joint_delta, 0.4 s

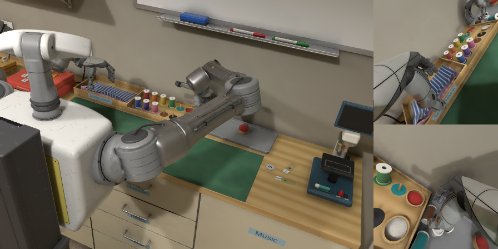R joints 89 46 -91 73 -110 52 -121, 776 -144 45, 2 0 -100, 100 -4 1, 49, tips 14 20 134, 25 85 136, 6 86 135, -11 86 131. L joints 105 81 -124 119 49 -19 62, 657 288 118, 12 -6 -99, -88 46 -14, 77, tips 11 -4 134, 25 -97 135, 6 -98 135, -12 -98 131. Torso joints 605. Base. Camera -465 -562 851, 77 30 -56, 40 -91 7

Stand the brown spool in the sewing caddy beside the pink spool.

R497502497509497502507501t500498500i500499500m500499500r500499500 L500499500499500500500499t500499499i500500500m500500500r500500500 B500500500
